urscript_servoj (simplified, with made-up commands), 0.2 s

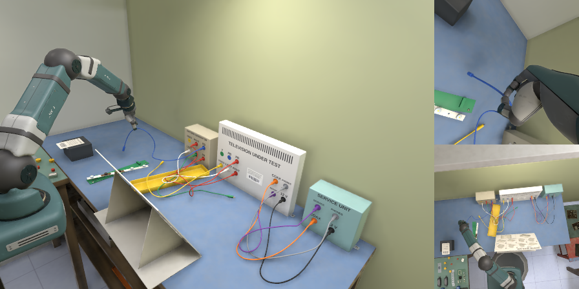R joints -36 42 80 26 -37, 604 382 173, 21 -29 -93, 41 89 -19, 0, tips 18 38 106, 19 52 108, 7 45 63. Torso joints 623. Base. Camera 16 -795 720, 63 65 -43, 73 -68 5
servoj([-0.6243, 0.7375, 1.3998, 0.4620, -0.6466])
rq_move(255)
set_thumb([0.018, 0.038, 0.106])
set_index([0.019, 0.052, 0.108])
set_middle([0.007, 0.045, 0.063])
set_torso([0.623])
set_base([0.000, 0.000, 0.0000])

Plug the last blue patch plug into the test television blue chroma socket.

servoj([-0.6339, 0.7141, 1.4028, 0.4935, -0.7039])
set_thumb([0.018, 0.043, 0.103])
set_index([0.020, 0.046, 0.104])
